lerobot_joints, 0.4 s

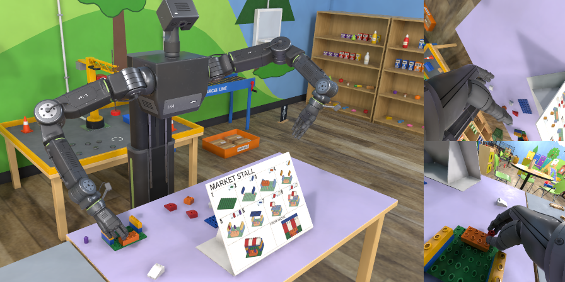R joints -52 69 7 98 135 -14 -47, 321 -423 48, 4 41 -91, 100 -5 3, 9, tips 13 28 104, 20 50 105, 6 50 105, -8 34 49, -17 31 48. L joints 122 50 -146 79 141 -81 120, 496 309 301, 2 -80 -60, 53 -50 69, 81, tips 13 10 103, 18 -89 104, 3 -90 105, -11 -90 102, -24 -88 86. Torso joints 773. Base. Camera 1355 -1003 865, -67 64 -37, 68 73 3
{"right_j1.pos": -51.7, "right_j2.pos": 69.1, "right_j3.pos": 7.4, "right_j4.pos": 97.8, "right_j5.pos": 135.3, "right_j6.pos": -14.1, "right_j7.pos": -47.2, "right_grip.pos": 11, "right_thumb_x.pos": 12.7, "right_thumb_y.pos": 28.2, "right_thumb_z.pos": 103.7, "right_index_x.pos": 20.2, "right_index_y.pos": 49.6, "right_index_z.pos": 105.0, "right_middle_x.pos": 5.8, "right_middle_y.pos": 50.1, "right_middle_z.pos": 104.6, "right_ring_x.pos": -7.9, "right_ring_y.pos": 33.8, "right_ring_z.pos": 48.9, "right_little_x.pos": -16.6, "right_little_y.pos": 31.3, "right_little_z.pos": 47.6, "left_j1.pos": 122.0, "left_j2.pos": 50.2, "left_j3.pos": -145.7, "left_j4.pos": 79.3, "left_j5.pos": 141.2, "left_j6.pos": -80.7, "left_j7.pos": 120.2, "left_grip.pos": 100, "left_thumb_x.pos": 12.6, "left_thumb_y.pos": 10.3, "left_thumb_z.pos": 103.3, "left_index_x.pos": 17.7, "left_index_y.pos": -89.0, "left_index_z.pos": 104.3, "left_middle_x.pos": 3.4, "left_middle_y.pos": -89.5, "left_middle_z.pos": 105.2, "left_ring_x.pos": -10.5, "left_ring_y.pos": -90.1, "left_ring_z.pos": 102.1, "left_little_x.pos": -23.6, "left_little_y.pos": -87.9, "left_little_z.pos": 85.7, "t1.pos": 773.5, "forward.pos": 0.0, "left.pos": 0.0, "turn_left.pos": 0.0}

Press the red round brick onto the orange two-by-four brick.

{"right_j1.pos": -49.4, "right_j2.pos": 68.3, "right_j3.pos": 5.2, "right_j4.pos": 96.7, "right_j5.pos": 134.8, "right_j6.pos": -14.4, "right_j7.pos": -47.6, "right_grip.pos": 0, "right_thumb_x.pos": 13.5, "right_thumb_y.pos": 39.7, "right_thumb_z.pos": 99.1, "right_index_x.pos": 19.1, "right_index_y.pos": 44.1, "right_index_z.pos": 102.3, "right_middle_x.pos": 5.3, "right_middle_y.pos": 44.1, "right_middle_z.pos": 101.9, "right_ring_x.pos": -8.0, "right_ring_y.pos": 33.9, "right_ring_z.pos": 49.0, "right_little_x.pos": -16.1, "right_little_y.pos": 31.3, "right_little_z.pos": 47.9, "left_j1.pos": 122.0, "left_j2.pos": 50.2, "left_j3.pos": -145.7, "left_j4.pos": 79.3, "left_j5.pos": 141.2, "left_j6.pos": -80.7, "left_j7.pos": 120.2, "left_grip.pos": 100, "left_thumb_x.pos": 12.6, "left_thumb_y.pos": 10.3, "left_thumb_z.pos": 103.3, "left_index_x.pos": 17.8, "left_index_y.pos": -89.0, "left_index_z.pos": 104.3, "left_middle_x.pos": 3.4, "left_middle_y.pos": -89.5, "left_middle_z.pos": 105.3, "left_ring_x.pos": -10.6, "left_ring_y.pos": -90.1, "left_ring_z.pos": 102.1, "left_little_x.pos": -23.6, "left_little_y.pos": -87.9, "left_little_z.pos": 85.7, "t1.pos": 773.5, "forward.pos": 0.0, "left.pos": 0.0, "turn_left.pos": 0.0}
